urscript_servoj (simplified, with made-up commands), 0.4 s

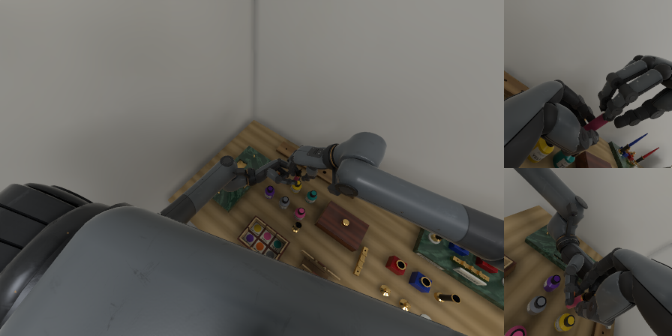R joints 41 57 -66 128 53 -50 8, 433 -19 193, 1 -2 -100, 33 94 -1, 19, tips 17 29 124, 25 65 125, 6 65 125, -13 40 66. L joints -7 17 -19 96 110 -45 -10, 440 -12 144, -18 -98 -1, -98 18 -1, 9, tips 17 -34 123, 25 -59 124, 6 -59 124, -14 -43 56. Torso joints 791. Base. Head 20 60. Camera 113 22 729, 47 17 -87, 34 -94 0
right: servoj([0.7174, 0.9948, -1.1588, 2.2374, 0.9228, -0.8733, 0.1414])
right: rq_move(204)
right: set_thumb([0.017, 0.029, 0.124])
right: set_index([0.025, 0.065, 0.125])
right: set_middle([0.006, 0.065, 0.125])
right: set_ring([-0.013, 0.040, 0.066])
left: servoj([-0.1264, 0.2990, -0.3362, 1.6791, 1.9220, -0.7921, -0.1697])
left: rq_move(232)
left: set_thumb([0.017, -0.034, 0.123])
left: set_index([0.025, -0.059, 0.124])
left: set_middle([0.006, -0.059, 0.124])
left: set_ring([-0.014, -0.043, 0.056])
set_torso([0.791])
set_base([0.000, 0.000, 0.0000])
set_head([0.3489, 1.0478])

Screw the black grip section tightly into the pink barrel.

right: servoj([0.9673, 0.8899, -1.1660, 1.9562, 1.7335, -1.0857, -0.9553])
right: set_middle([0.006, 0.064, 0.125])
right: set_ring([-0.013, 0.040, 0.067])
left: rq_move(255)
left: set_thumb([0.020, -0.053, 0.116])
left: set_index([0.024, -0.048, 0.120])
left: set_middle([0.006, -0.052, 0.120])
left: set_ring([-0.013, -0.043, 0.056])
set_base([0.000, 0.000, 0.0005])
set_head([0.3469, 1.0461])
